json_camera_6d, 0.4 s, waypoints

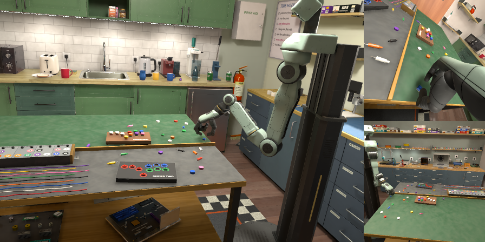R 134 88 1680, -7 95 31, -99 -11 10, 12, tips 22 34 129, 23 79 130, 8 52 89, -13 48 80. Base. Camera 630, 7 -95 -31
{"arm": {"position": [0.134, 0.088, 1.680], "rotation": [-0.126, 0.296, -0.947, -0.989, -0.109, 0.098], "gripper": 0.012, "thumb": [0.022, 0.034, 0.129], "index": [0.023, 0.079, 0.130], "middle": [0.008, 0.052, 0.089], "ring": [-0.013, 0.048, 0.080]}, "base": [0.000, 0.000, 0.000]}

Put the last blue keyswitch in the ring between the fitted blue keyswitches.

{"arm": {"position": [0.132, 0.108, 1.687], "rotation": [-0.127, 0.302, -0.945, -0.989, -0.107, 0.099], "gripper": 0.012, "thumb": [0.022, 0.033, 0.130], "index": [0.023, 0.078, 0.130], "middle": [0.008, 0.052, 0.090], "ring": [-0.013, 0.048, 0.079]}, "base": [0.000, 0.000, 0.000]}
